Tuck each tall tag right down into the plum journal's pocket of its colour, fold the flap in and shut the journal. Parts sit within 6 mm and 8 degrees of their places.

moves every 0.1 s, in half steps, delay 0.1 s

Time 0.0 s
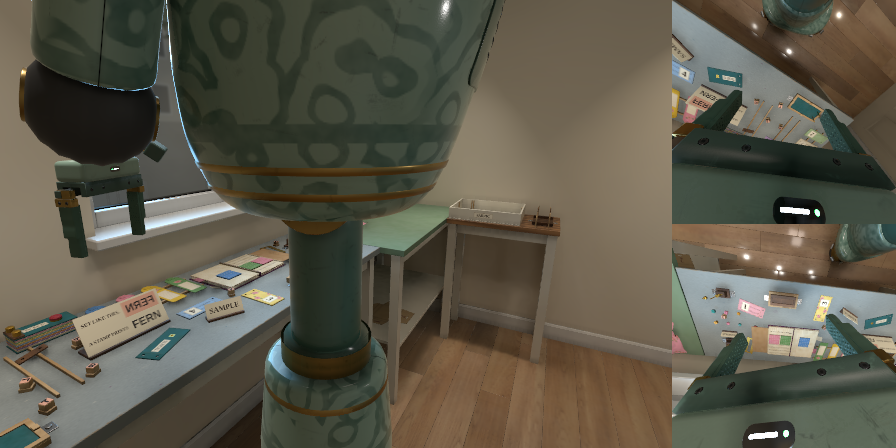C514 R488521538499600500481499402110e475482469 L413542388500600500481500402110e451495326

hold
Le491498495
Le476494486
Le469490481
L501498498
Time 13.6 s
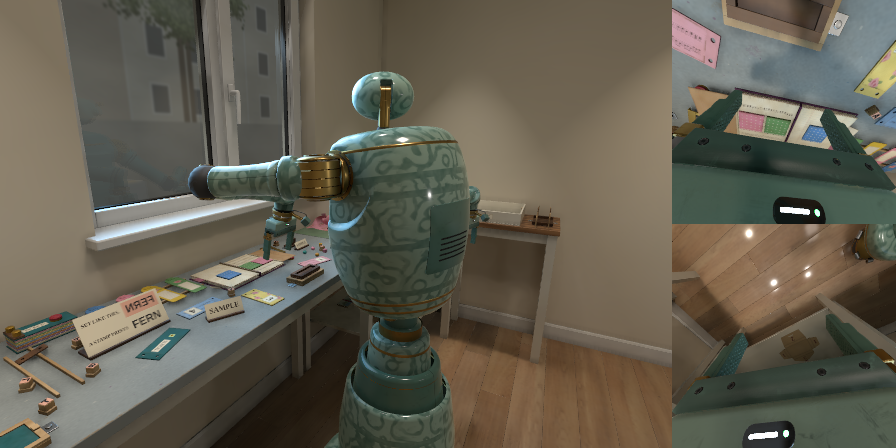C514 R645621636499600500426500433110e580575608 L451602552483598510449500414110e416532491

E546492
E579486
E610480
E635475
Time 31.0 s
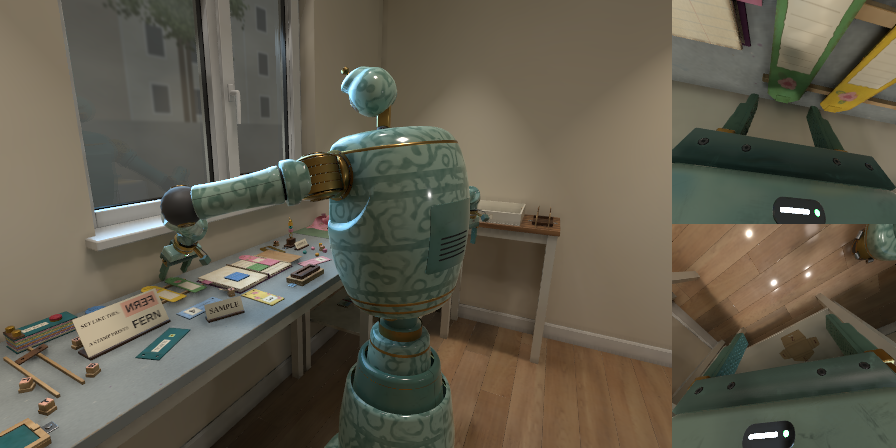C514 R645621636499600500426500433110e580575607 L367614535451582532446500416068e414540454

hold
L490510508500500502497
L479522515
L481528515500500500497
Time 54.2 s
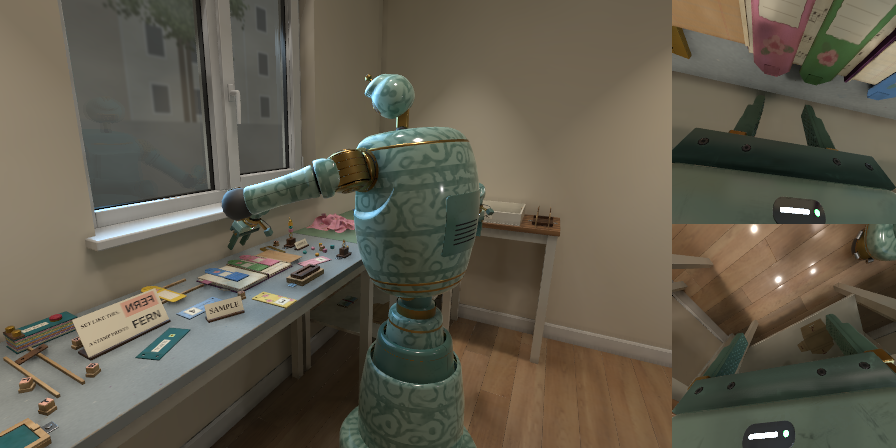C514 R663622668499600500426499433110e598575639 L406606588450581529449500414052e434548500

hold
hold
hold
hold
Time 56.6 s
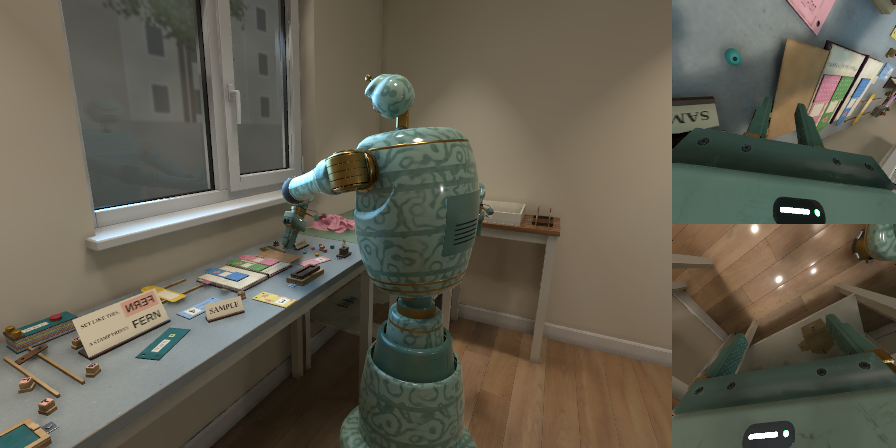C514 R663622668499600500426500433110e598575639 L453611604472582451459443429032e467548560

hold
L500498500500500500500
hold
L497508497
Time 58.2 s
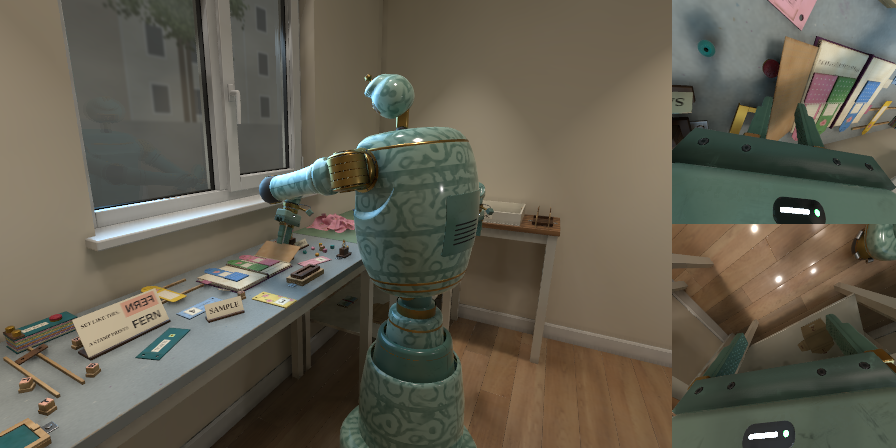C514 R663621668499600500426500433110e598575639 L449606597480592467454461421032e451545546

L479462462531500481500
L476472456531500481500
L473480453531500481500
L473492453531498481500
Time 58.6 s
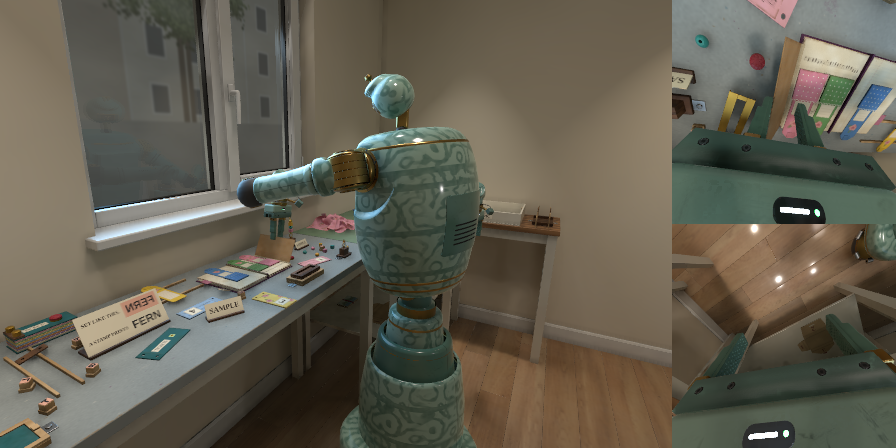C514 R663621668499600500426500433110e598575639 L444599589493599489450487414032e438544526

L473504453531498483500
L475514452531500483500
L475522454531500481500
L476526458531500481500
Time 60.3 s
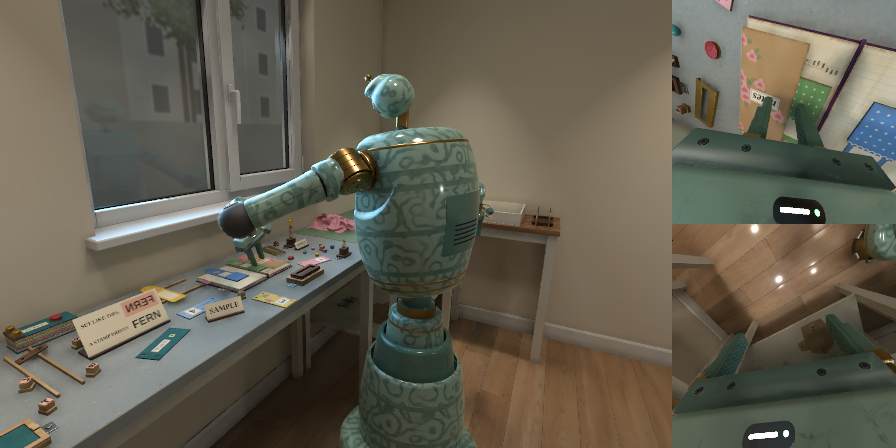C514 R663621668499600500426500433110e598575639 L432615567519593532453537420032e438555479

L485446479
L466456458505500497500
L452484441507500494500
L442502431509500494500
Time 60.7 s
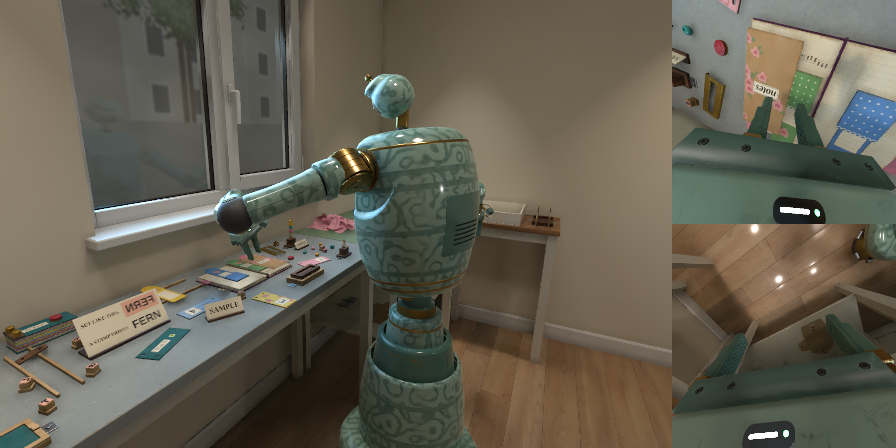C514 R663621668499600500426500433110e598575639 L428607563519592533454539420032e438550474

L437506428511500495503
L437506428511500495500
L435506428511500493500
L435508428511500493500
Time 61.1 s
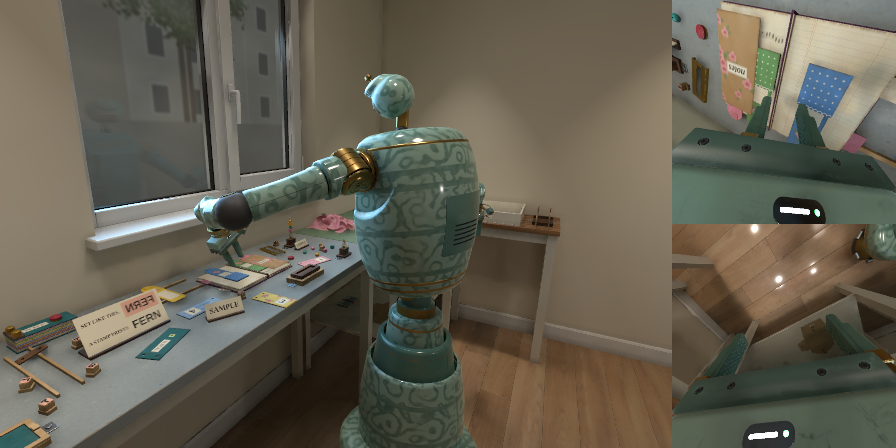C514 R663621668499600500426500433110e598575639 L415608548523589540455546423035e440546465

L437508428509500496500
L436508426509500496500
L442506433509500496500
L464504459505500497500
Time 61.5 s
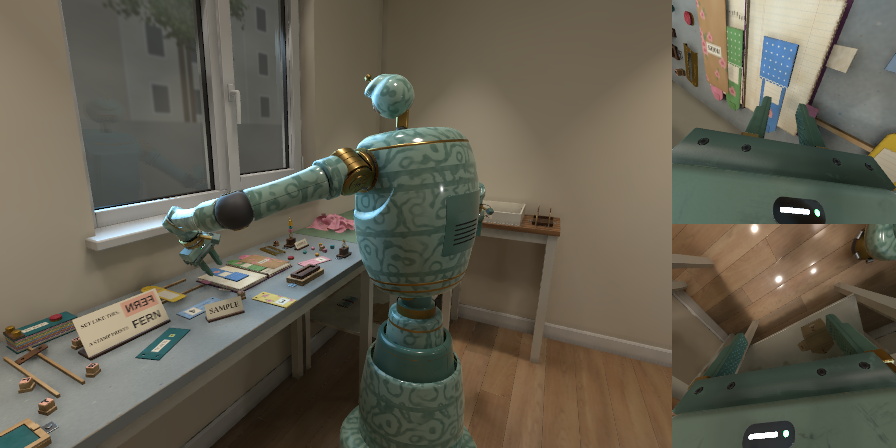C514 R663621668499600500426500433110e598575639 L401610532527584547458554427035e441545462

L486502485
hold
hold
L507518505
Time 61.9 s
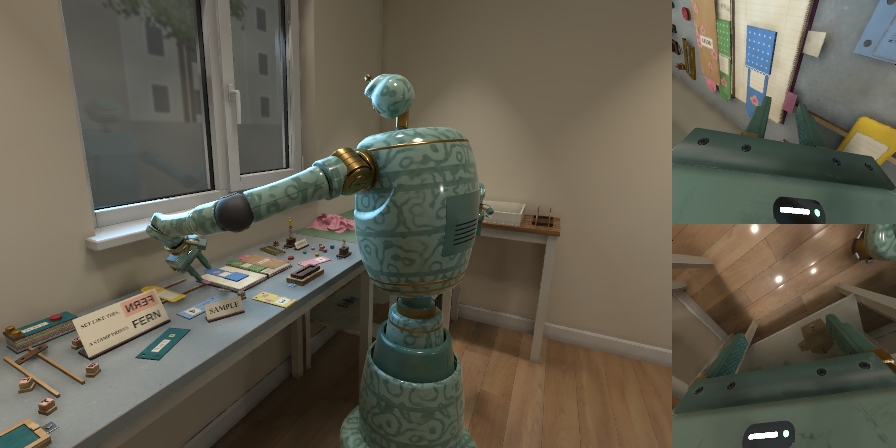C514 R663621668499600500426500433110e598575639 L397611527529582549458557429035e441546464

L510534508
L510538510
L508526508
L508514510
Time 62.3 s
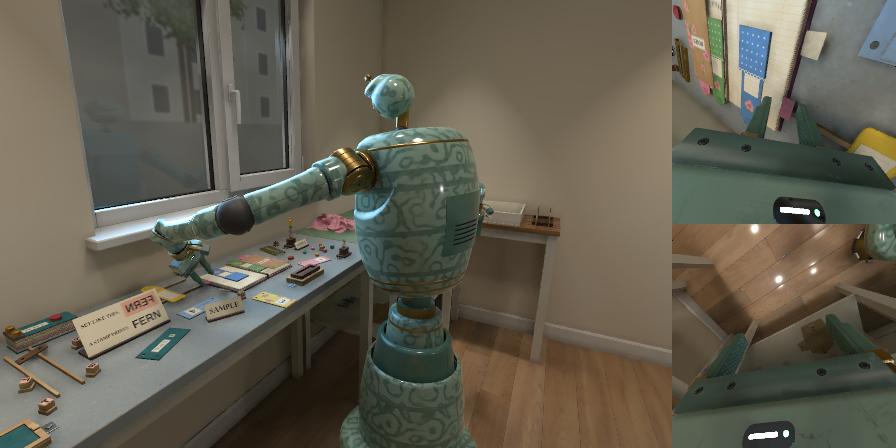C514 R663621668499600500426500433110e598575639 L398616528529583549458556429035e441549465

L509502512
L506480509
L503458503498498502500
L506438507491500506500
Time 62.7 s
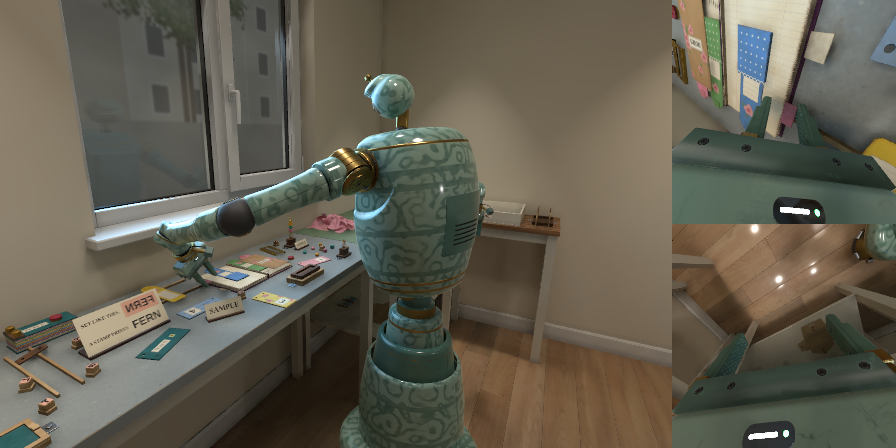C514 R663621668499600500426500433110e598575639 L400617530528583548458556428035e441549465

L509424514480500511500
L516414527472500514500
L523414538469500517500
L529418549469500517500
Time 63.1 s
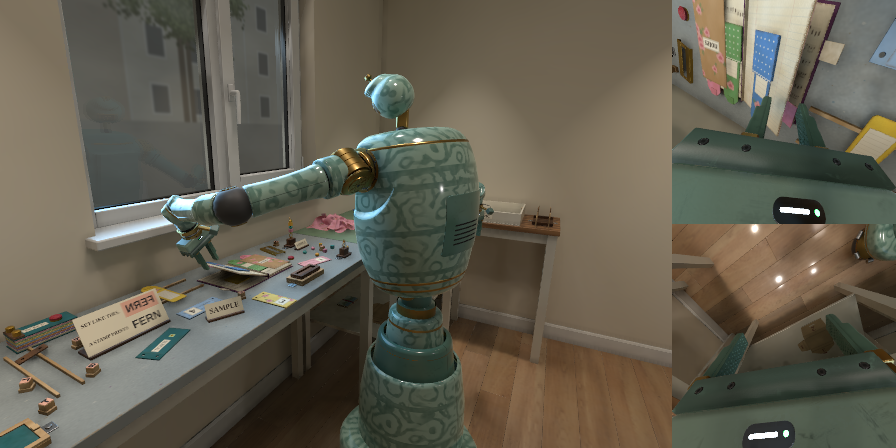C514 R663621668499600500426500433110e598575639 L401604532523589540456546423035e441541462

L536426560469500517500
L540440569467502518500
L541452575467502518500
L545466582469500517500
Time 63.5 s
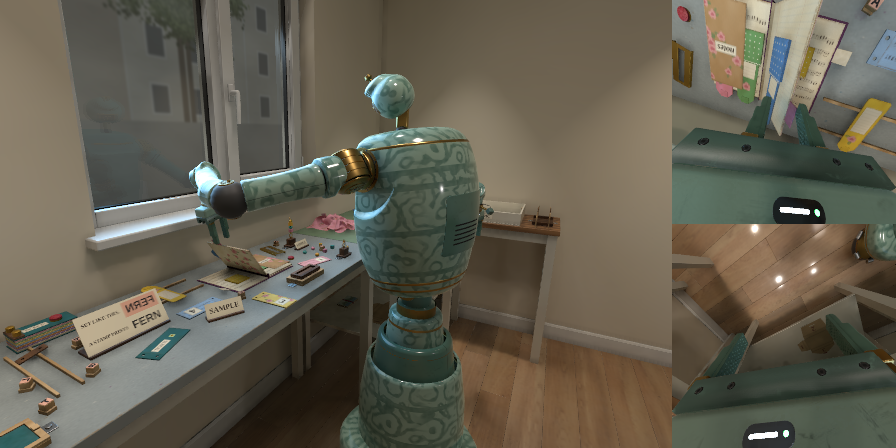C514 R663621668499600500426500433110e598575639 L408586545509598515451518415035e436540472

L548480586469500519500
L550498587467500520500
L550514585467500518500
L549532581467500518500
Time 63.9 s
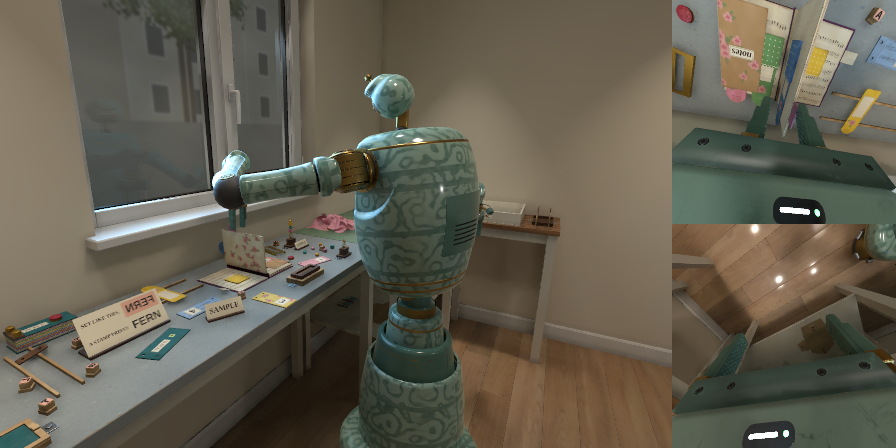C514 R663621668500600500426500433110e598575639 L418581563495600492450490414035e431538496

L543544574471500517500
L539558567478500513500
L537570564486500509500e538540590
L532576550e539556565
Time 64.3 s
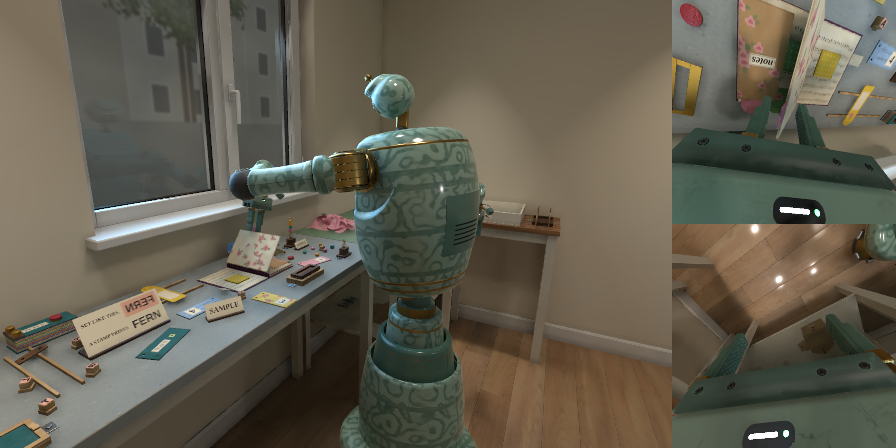C514 R663621668500600500426500433110e598575639 L427590579483594471453466419035e435538522

L525576538498500500500
L515570523
L510564516502500500500
L506550509
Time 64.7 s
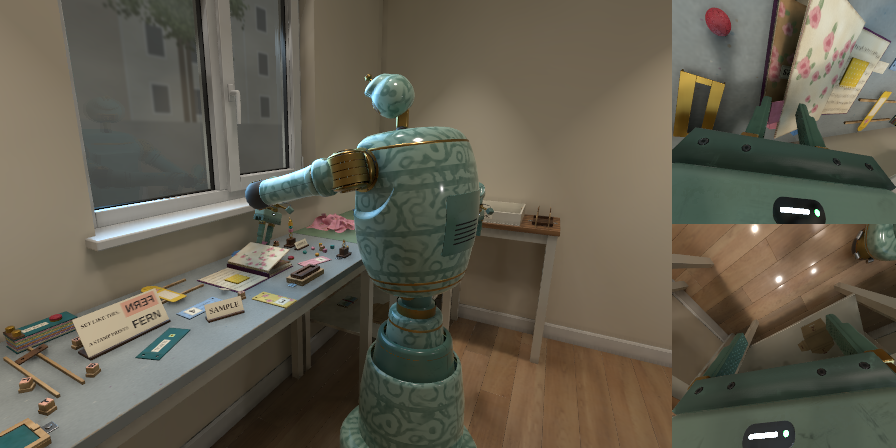C514 R663621668499600500426500433110e598575639 L432605588481592467454462420035e443548534

L503538503
L505522505
L506512509
hold
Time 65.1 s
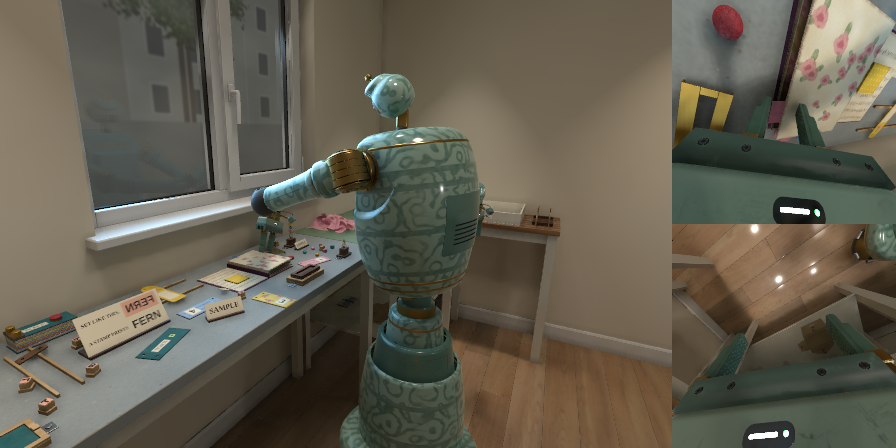C514 R663621668499600500426500433110e598575639 L434614590481593467454462420035e446553536

hold
hold
hold
hold
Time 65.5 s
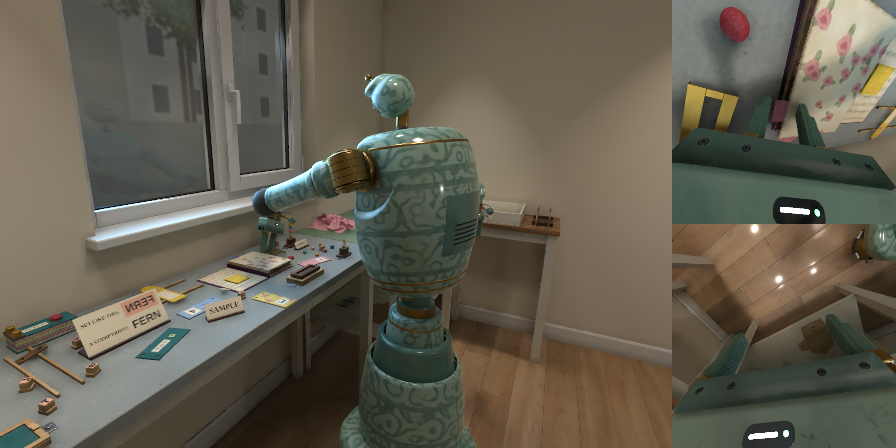C514 R663621668499600500426500433110e598575639 L434614591481593468453463420035e447553536

L500468502
L496442499502500502503
L472450475510502506500
L448480448514502509500
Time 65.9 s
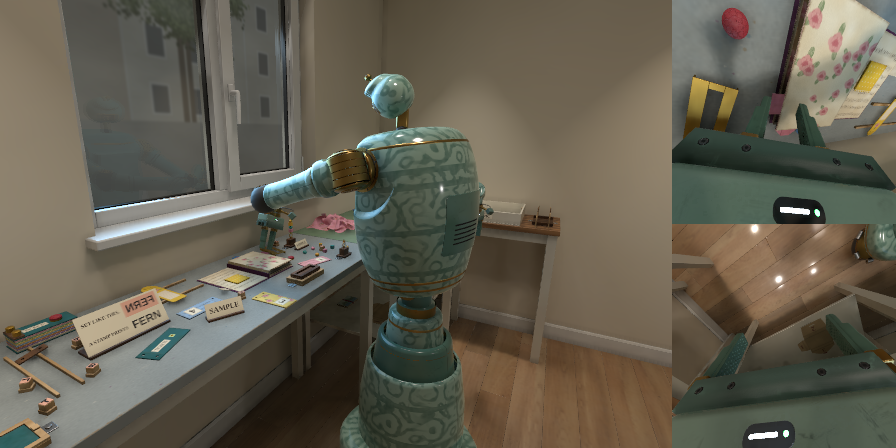C514 R663621668499600500426500433110e598575639 L434608591481593469454463419038e445550536

L431498429518502508500
L426502426519504510505e470518392
L424504425519504512500
L426504426519504512500
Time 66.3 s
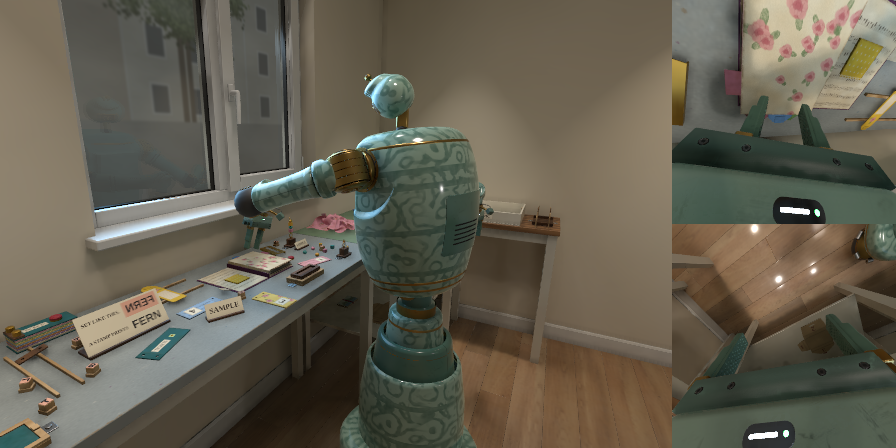C514 R663621668499600500426500433110e598575639 L420606578474595481454470416043e437551516

L426502426519504510500
L426502424519502510504
L424502425519502512500
L426502426521504512500
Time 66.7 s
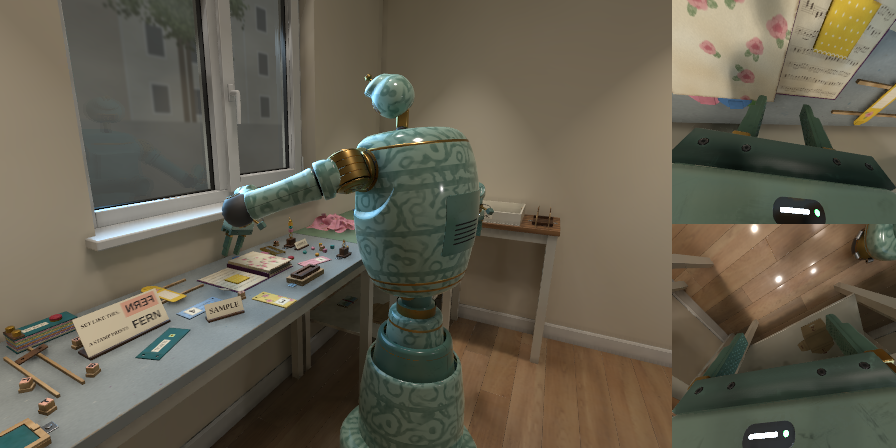C514 R663621668499600500426500433110e598575639 L405607563466594495454479414047e435552494

L426502426521504512500
L426502426519504512505
L426502426519504512500
L424500427521502512500
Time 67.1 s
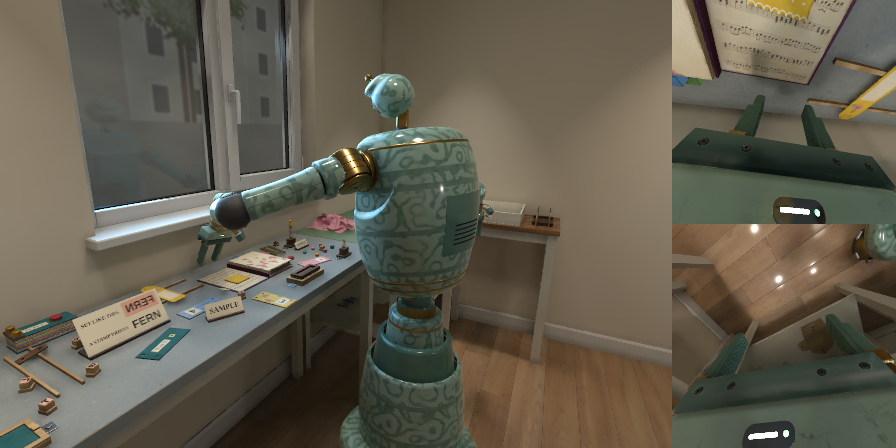C514 R663621668499600500426500433110e598575639 L389608547459591509453487413052e437548475

L427500428521502510500
L426502426521504510507
L427506430517504511500
L428510434514502509509
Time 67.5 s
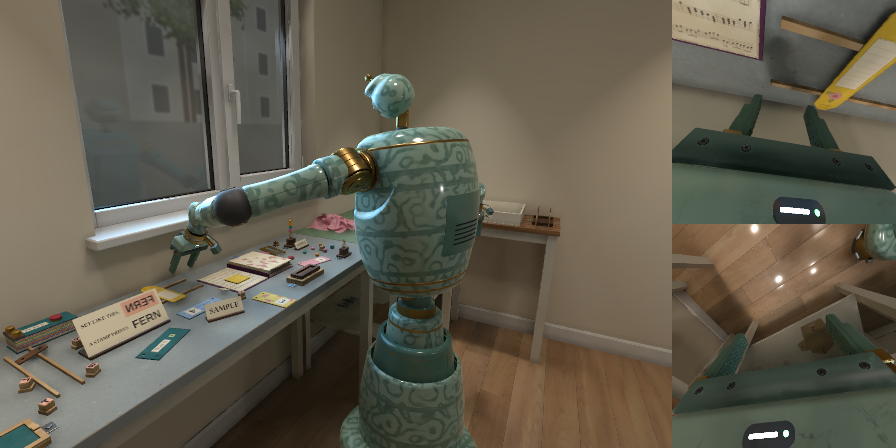C514 R663621668499600500426500433110e598575639 L373609532453585523451496413059e441542462

L432522441
L438528450
L463520471
hold
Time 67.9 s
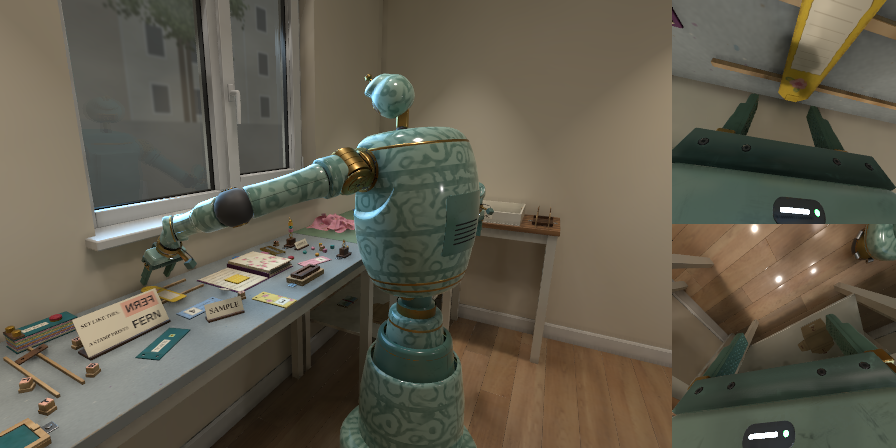C514 R663621668499600500426500433110e598575639 L360612520450582528450500413068e441543462

hold
hold
hold
L500500500
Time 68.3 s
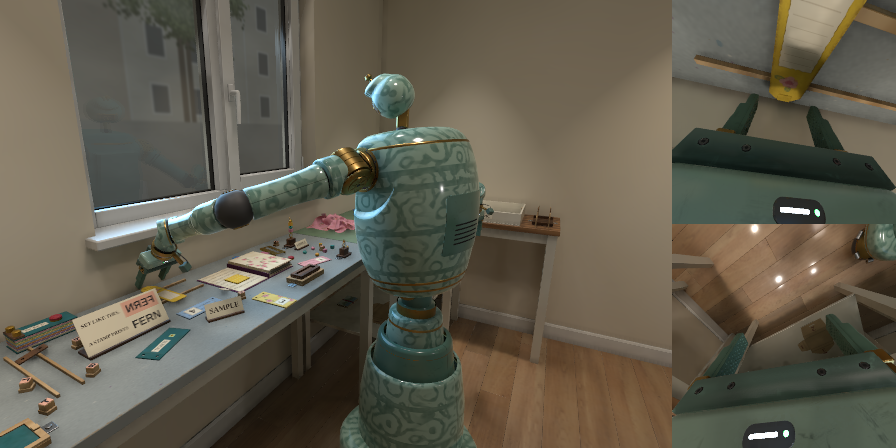C514 R663621668499600500426500433110e598575639 L357614517450582528450500413068e441544463

L493506504502500502497
L482520510
L480530513502502500497
L488528509
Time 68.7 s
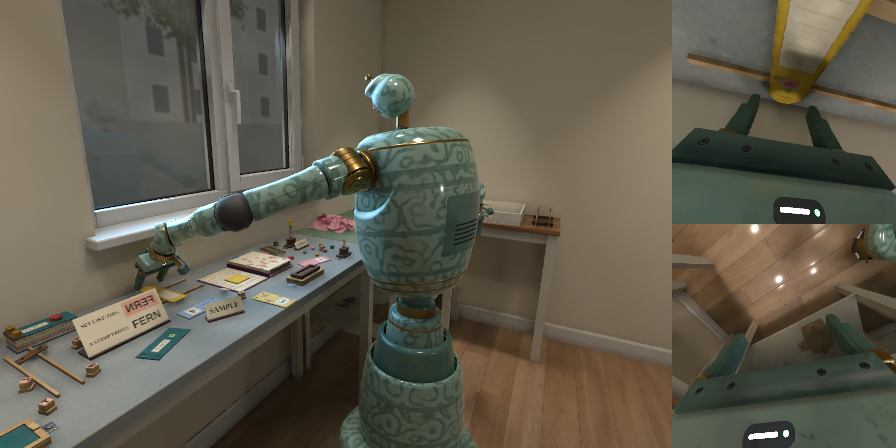C514 R663621668499600500426500433110e598575639 L354617519449581529450500413062e440546465

L495518503
L500508500
L500502498
hold
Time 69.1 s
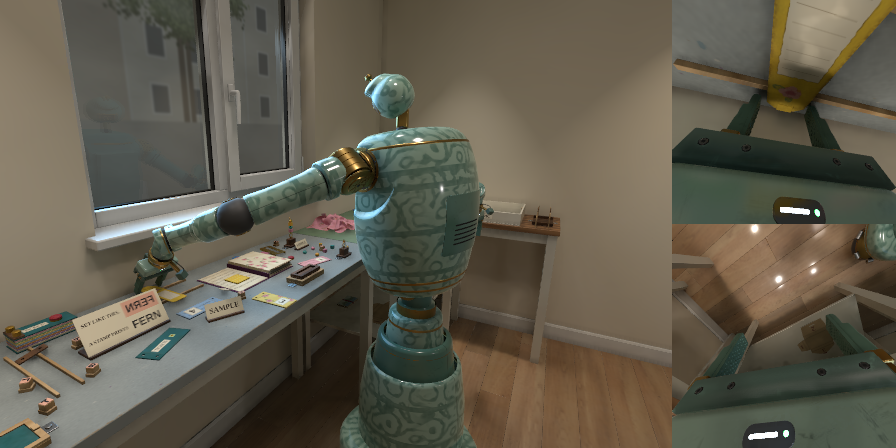C514 R663621668499600500426500433110e598575639 L353620520450581530450501414062e440550469

L500498500500500500494
hold
hold
hold
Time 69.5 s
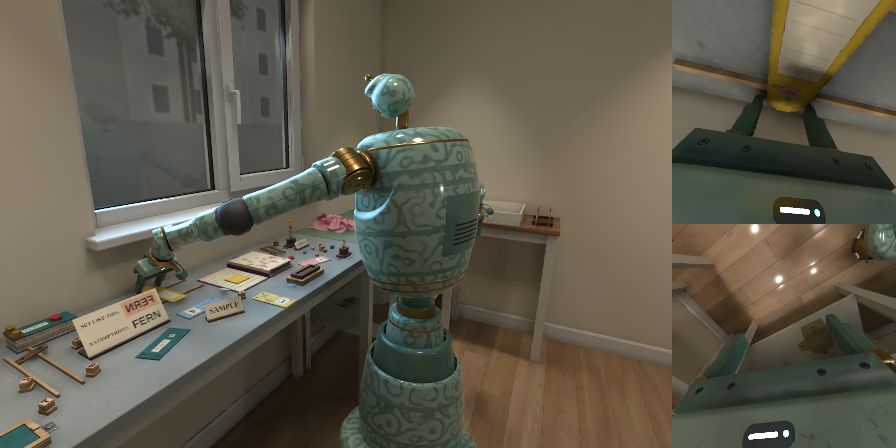C514 R663621668499600500426500433110e598575639 L353620520450581530450501414056e440550469

L502500500500498500490
hold
hold
L500500498
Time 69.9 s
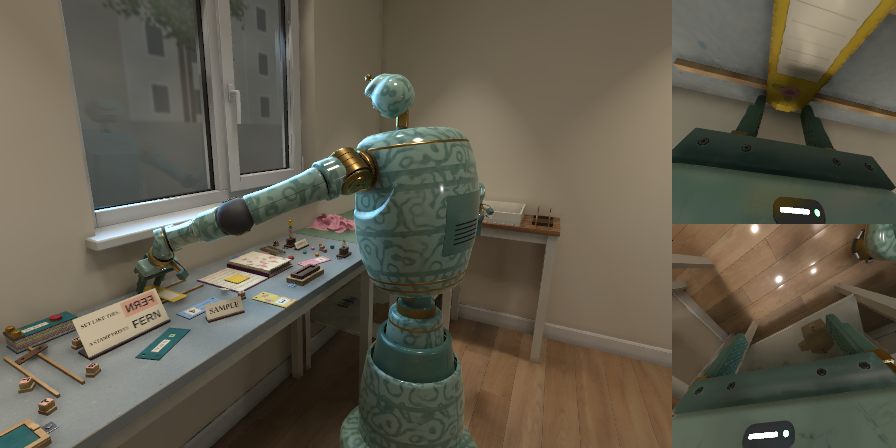C514 R663621668499600500426500433110e598575639 L353620520450581529450501413049e440550469

hold
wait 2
L515470495
L532446495
L542448521500502502500
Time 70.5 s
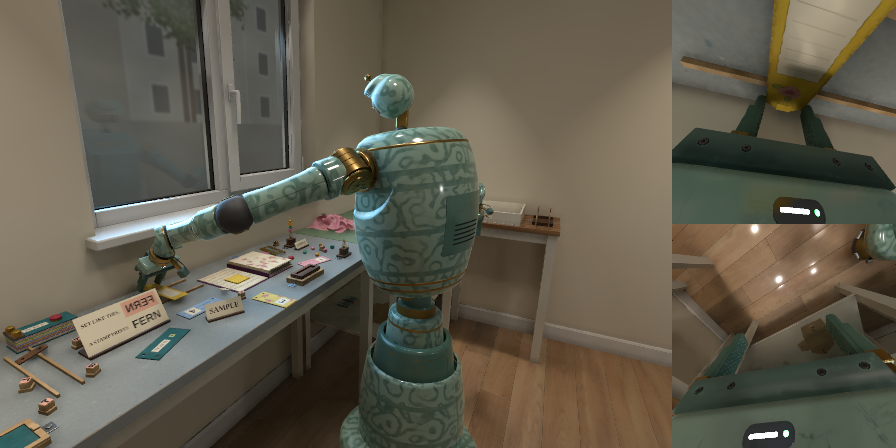C514 R663621668499600500426500433110e598575639 L355616519449581529451500413049e440548467

L543468556
L542484581502502502500e492498512
L543490591503500503500
L546492594503500503500
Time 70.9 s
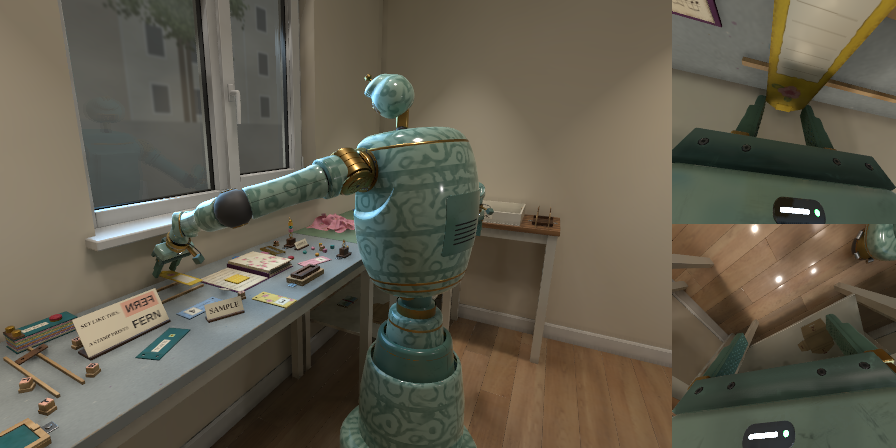C514 R663621668499600500426500433110e598575639 L364610531448580530450500414049e440544463

L544492595503500503500
L544492595503502503500
L540496589
L527506576501500504500
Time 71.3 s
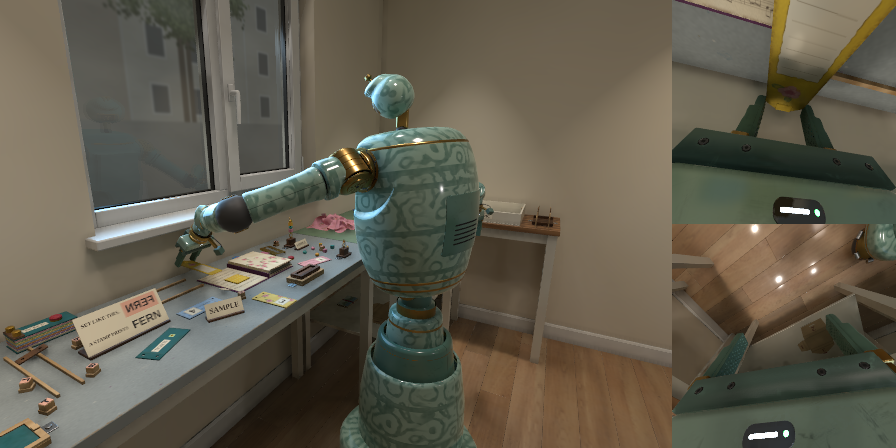C514 R663621668499600500426500433110e598575639 L373609551446578532449501414049e439549471

L513520561501500504500
L502534547503500503500
L494536536
L496524519
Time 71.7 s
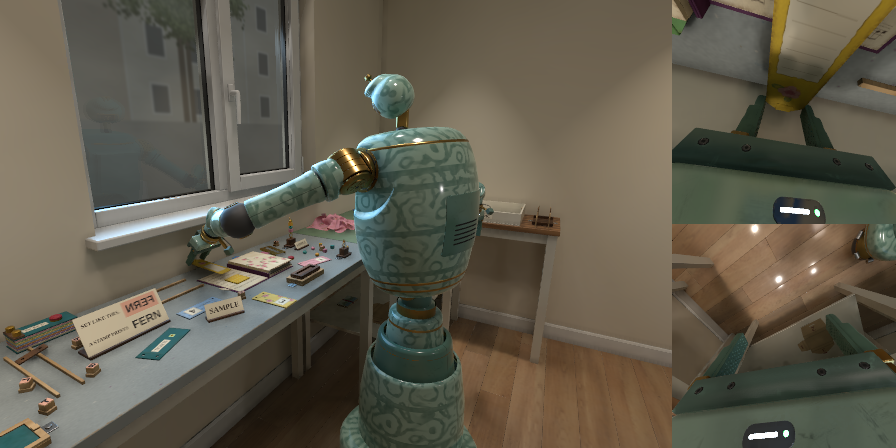C514 R663621668499600500426500433110e598575639 L375614564445577533449500414049e438555481

hold
hold
L500498498
L500500498
L509506494
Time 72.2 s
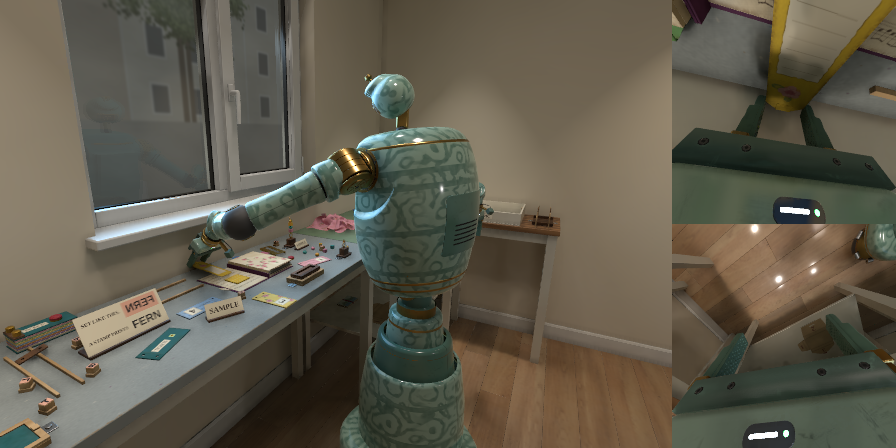C514 R663621668499600500426500433110e598575639 L375615565445576533449501414049e438557484

L517512486498500500500
L525514482498500498500
L529512481497500495500
L534510480496500493500
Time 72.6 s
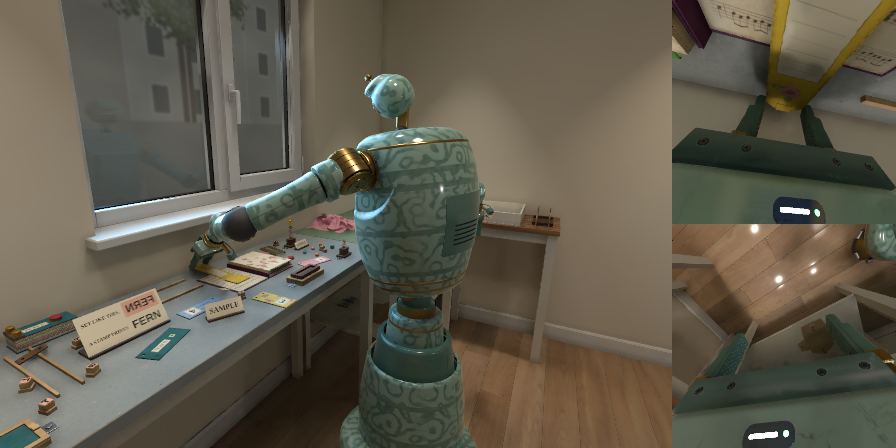C514 R663621668499600500426500433110e598575639 L378618563445577532449500414049e439558482

L538508477496500493500
L539506475497500495500
L538504477497500497500
L531502481
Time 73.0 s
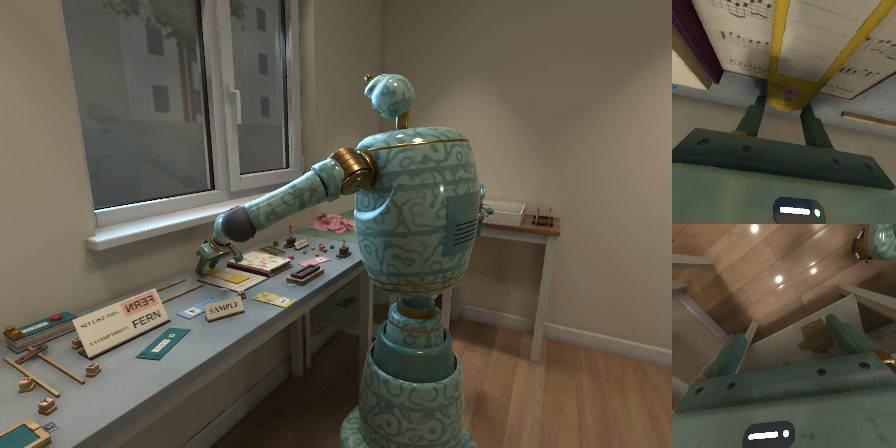C514 R663621668499600500426500433110e598575639 L386620559448580531449500414049e440556476

L524500487
L515500493500500498500
L506500499500500498510
L500500500500500500503
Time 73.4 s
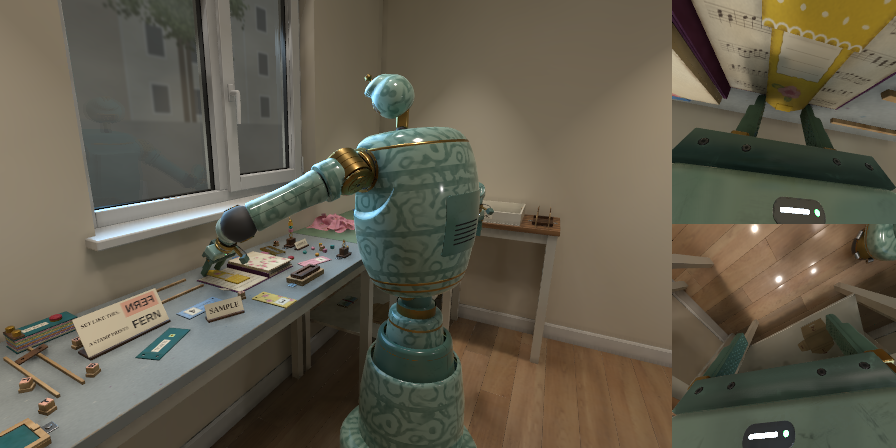C514 R663621668499600500426500433110e598575639 L391620556449580530450500414049e441555473

L500498500
hold
hold
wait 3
L496478501
